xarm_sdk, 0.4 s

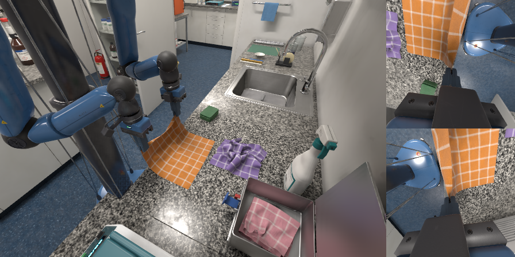R 291 -97 111, 12 -1 -99, 99 -8 12, 3. L 309 133 111, 12 -1 -99, -99 7 -12, 2. Base. Camera 614 -431 580, -28 70 -66, 93 38 1
right.set_servo_cartesian([290.6, -96.8, 111.3, 173.0, 0.1, 85.5])
right.set_gripper_position(24)
left.set_servo_cartesian([308.8, 133.1, 111.4, -173.2, -0.1, -94.3])
left.set_gripper_position(22)
base.move(0.0, 0.0, 0.0)

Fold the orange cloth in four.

right.set_servo_cartesian([241.8, -92.7, 68.5, 179.6, -0.1, 85.4])
right.set_gripper_position(33)
left.set_servo_cartesian([259.9, 136.7, 68.4, -179.7, -0.2, -94.2])
left.set_gripper_position(0)
